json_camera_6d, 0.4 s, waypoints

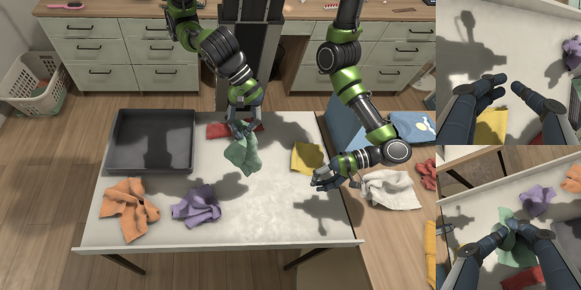R 70 -36 700, -1 88 48, -99 -9 14, 0, tips 0 -5 146, 12 6 149, -12 15 145. L 335 132 834, -51 61 61, -86 -39 -32, 6, tips 0 12 146, 12 -11 147, -12 -11 147. Base. Camera 868, 3 -55 -83
{"right": {"position": [0.070, -0.036, 0.700], "rotation": [-0.165, 0.475, -0.864, -0.986, -0.091, 0.138], "gripper": 0.000, "thumb": [0.000, -0.005, 0.146], "index": [0.012, 0.006, 0.149], "middle": [-0.012, 0.015, 0.145]}, "left": {"position": [0.335, 0.132, 0.834], "rotation": [-0.042, 0.692, -0.721, -0.862, -0.390, -0.325], "gripper": 0.006, "thumb": [0.000, 0.012, 0.146], "index": [0.012, -0.011, 0.147], "middle": [-0.012, -0.011, 0.147]}, "base": [0.000, 0.000, 0.000]}

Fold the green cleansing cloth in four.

{"right": {"position": [0.024, -0.046, 0.717], "rotation": [-0.342, 0.484, -0.805, -0.939, -0.190, 0.285], "gripper": 0.000, "thumb": [0.000, 0.002, 0.142], "index": [0.012, -0.005, 0.144], "middle": [-0.012, 0.014, 0.145]}, "left": {"position": [0.342, 0.119, 0.839], "rotation": [-0.043, 0.683, -0.729, -0.887, -0.363, -0.287], "gripper": 0.006, "thumb": [0.000, 0.012, 0.146], "index": [0.012, -0.011, 0.147], "middle": [-0.012, -0.011, 0.146]}, "base": [0.000, 0.000, 0.000]}
